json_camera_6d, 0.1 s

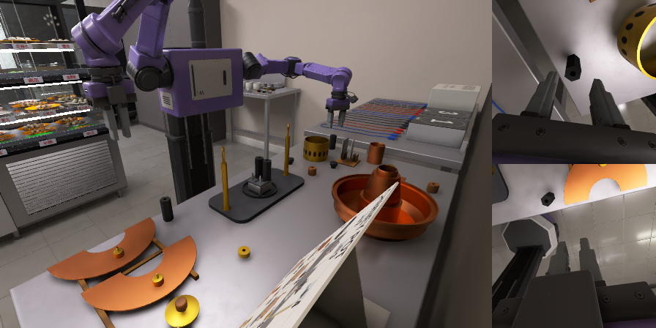R -308 -75 620, 2 91 41, -70 31 -65, 18. L 420 -184 1191, 2 91 41, -97 12 -22, 46. Base. Camera 455, -2 -91 -41
{"right": {"position": [-0.308, -0.075, 0.620], "rotation": [0.719, 0.271, -0.640, -0.695, 0.306, -0.651], "gripper": 0.018}, "left": {"position": [0.420, -0.184, 1.191], "rotation": [0.249, 0.395, -0.884, -0.968, 0.118, -0.219], "gripper": 0.046}, "base": [0.000, 0.000, 0.000]}

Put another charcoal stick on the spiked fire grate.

{"right": {"position": [-0.308, -0.075, 0.620], "rotation": [0.719, 0.271, -0.640, -0.695, 0.306, -0.651], "gripper": 0.018}, "left": {"position": [0.420, -0.180, 1.193], "rotation": [0.248, 0.395, -0.884, -0.969, 0.120, -0.218], "gripper": 0.046}, "base": [0.000, 0.000, 0.000]}
